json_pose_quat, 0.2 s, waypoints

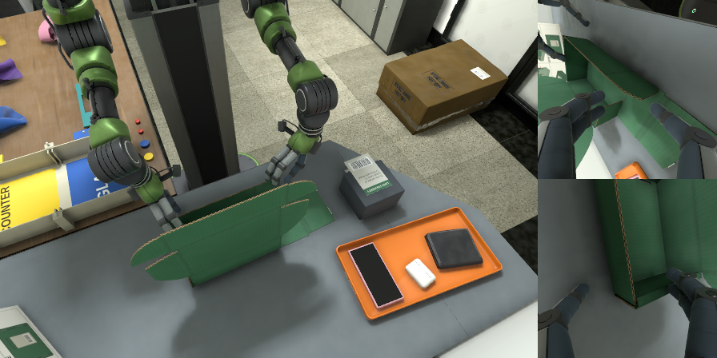R 427 -145 60, 48 30 -83, 87 1 50, 106, tips 0 -61 145, 12 60 147, -12 63 146. L 410 132 80, 30 -64 -71, -27 66 -71, 61, tips 0 40 146, 12 -38 147, -12 -38 146. Base. Camera 861 -61 821, -52 18 -84, 34 94 0
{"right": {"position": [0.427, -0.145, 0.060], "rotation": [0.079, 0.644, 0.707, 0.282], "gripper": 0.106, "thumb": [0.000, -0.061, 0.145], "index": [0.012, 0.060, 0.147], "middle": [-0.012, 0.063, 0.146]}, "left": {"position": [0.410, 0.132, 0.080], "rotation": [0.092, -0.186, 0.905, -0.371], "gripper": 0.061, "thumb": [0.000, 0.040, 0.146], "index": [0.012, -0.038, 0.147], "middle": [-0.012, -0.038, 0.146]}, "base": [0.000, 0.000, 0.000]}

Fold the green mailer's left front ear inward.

{"right": {"position": [0.420, -0.144, 0.050], "rotation": [0.058, 0.650, 0.710, 0.265], "gripper": 0.091, "thumb": [0.000, -0.062, 0.145], "index": [0.012, 0.061, 0.146], "middle": [-0.012, 0.018, 0.145]}, "left": {"position": [0.388, 0.131, 0.078], "rotation": [0.094, -0.228, 0.898, -0.364], "gripper": 0.060, "thumb": [0.000, 0.039, 0.146], "index": [0.012, -0.039, 0.147], "middle": [-0.012, -0.039, 0.147]}}
